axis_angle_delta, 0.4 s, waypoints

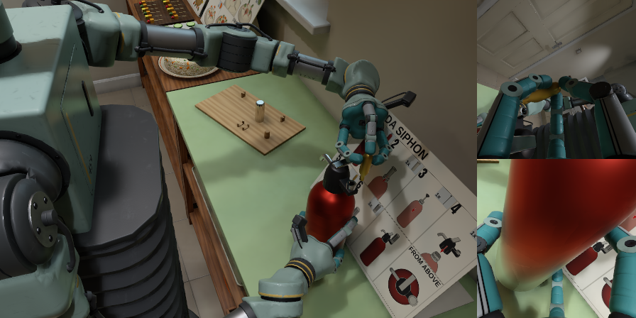R 548 3 100, 70 67 -24, 69 -72 0, 110, tips 0 -77 146, 48 30 148, -47 29 148. L 565 -18 353, -30 -95 0, 0 0 100, 14, tips 0 12 146, 13 -8 146, -15 -9 146. Base. Camera 243 -505 850, 13 71 -69, 98 -18 0

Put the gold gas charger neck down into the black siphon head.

right position: 0.0 0.0 0.0; rotation: -0.93 -0.08 0.35 0.2; gripper: 9.5; thumb: -0.1 2.2 0.4; index: 0.1 -1.4 0.0; middle: 0.3 -1.4 -0.1
left position: -1.5 0.7 -0.8; gripper: 0.0; thumb: 0.0 -0.2 -0.1; index: -1.3 0.2 -0.6; middle: 1.4 0.3 -0.6
base: 0.0 0.0 0.0
